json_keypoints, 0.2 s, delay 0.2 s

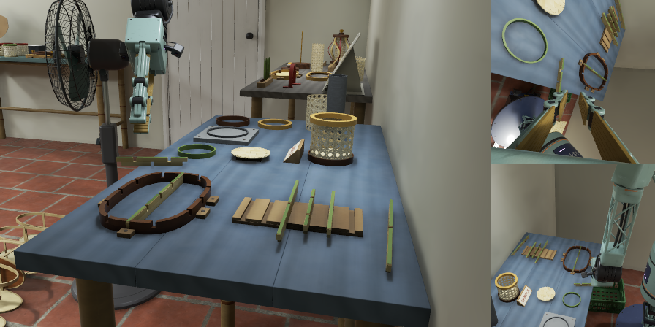R 429 218 102, 18 -67 -72, 19 -70 69, 32. Camera 856 -691 310, -19 93 -30, 98 21 2
{"arm": {"points": [408.1, 297.8, 189.0, 424.4, 235.8, 84.3, 434.0, 199.4, 120.3]}}

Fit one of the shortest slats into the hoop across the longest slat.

{"arm": {"points": [434.1, 250.1, 211.1, 438.2, 234.7, 89.4, 451.0, 187.3, 107.0]}}
